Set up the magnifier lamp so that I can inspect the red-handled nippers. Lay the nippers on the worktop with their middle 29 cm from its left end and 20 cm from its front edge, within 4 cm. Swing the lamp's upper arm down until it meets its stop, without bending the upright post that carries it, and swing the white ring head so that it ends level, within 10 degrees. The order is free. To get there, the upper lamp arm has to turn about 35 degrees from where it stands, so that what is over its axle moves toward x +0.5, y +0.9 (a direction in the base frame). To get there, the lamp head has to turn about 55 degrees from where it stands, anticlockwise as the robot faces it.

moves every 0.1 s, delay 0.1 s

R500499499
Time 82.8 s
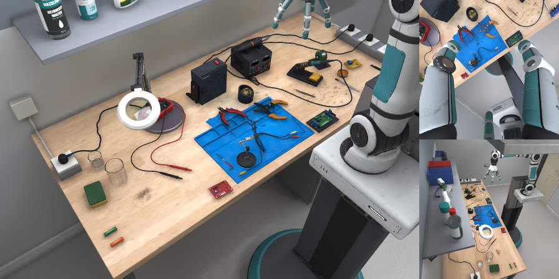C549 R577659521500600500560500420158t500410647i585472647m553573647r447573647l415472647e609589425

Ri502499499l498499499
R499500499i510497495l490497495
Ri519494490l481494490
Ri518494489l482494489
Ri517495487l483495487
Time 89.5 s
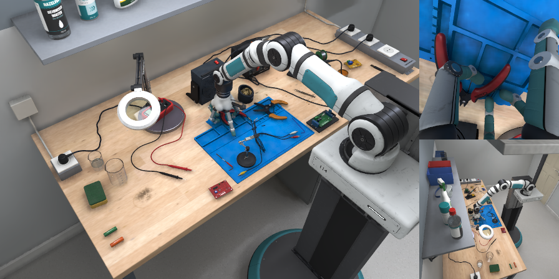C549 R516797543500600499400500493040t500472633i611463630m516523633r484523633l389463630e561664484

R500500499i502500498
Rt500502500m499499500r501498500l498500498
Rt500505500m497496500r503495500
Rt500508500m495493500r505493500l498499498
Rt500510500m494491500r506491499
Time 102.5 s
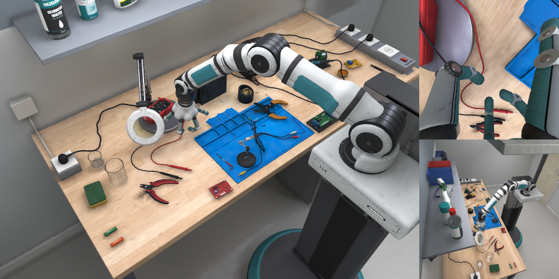C549 R474781513491599505534508406039t500472632i613464629m516523632r484522632l393465635e544654464

R500501462504500507500l497499497
R500491462505500508500l496499496
R498485462505500508500
R498477465504499507500l489499491
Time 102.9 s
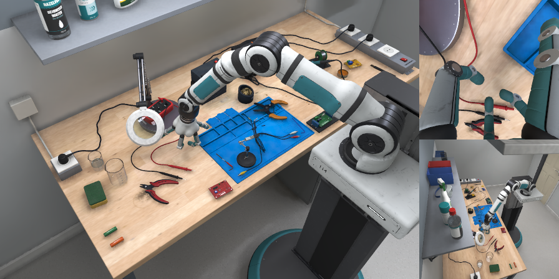C549 R474784499484598511532515406039t500472632i613464629m516523632r484522632l397464637e542646457

R498471470504499506500l488499490
R498464478l487497488
R499461483l486497487
R499462489l485496486
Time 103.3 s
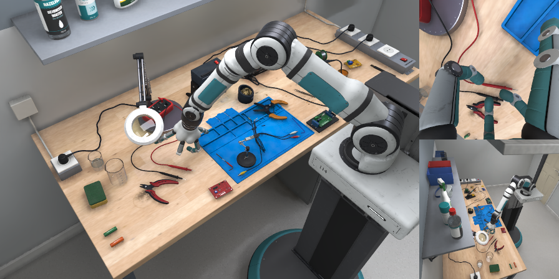C549 R474775486477596515530522407039t500472632i613464629m516523632r484522632l397467638e544633448

R499466493500499502500l485495485
R498478497l485494484
R498489500l486493484
Rl486493484
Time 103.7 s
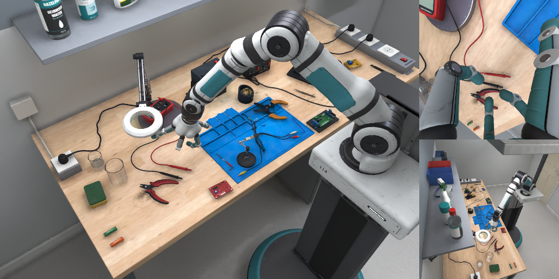C549 R475763482476596515531523408039t500472632i613464629m516523632r484522632l393468635e548625444

Rl487493484
R498496501l487493484
R507500499l488492484
R519503497l487492483
